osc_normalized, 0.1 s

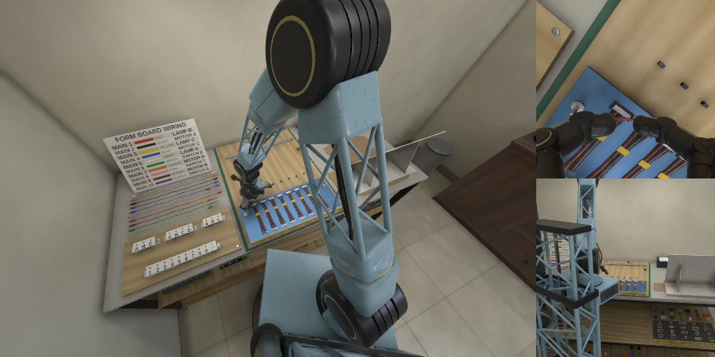R 434 336 53, 1 0 -100, 91 -41 1, 19, tips 0 -23 157, 30 115 164, 0 19 160, -30 115 164. Base. Head 7 54. Camera 13 212 827, 59 7 -81, 12 -99 0

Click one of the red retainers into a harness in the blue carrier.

[-0.013, -0.006, -0.004, -0.004, 0.002, -0.214, 0.78, 0.000, 0.000, 0.000, 0.000, 0.000, 0.000, 0.000, 0.000, 0.000, 0.000, 0.000, 0.000, 0.000, 0.000, 0.000, 0.000, 0.000]
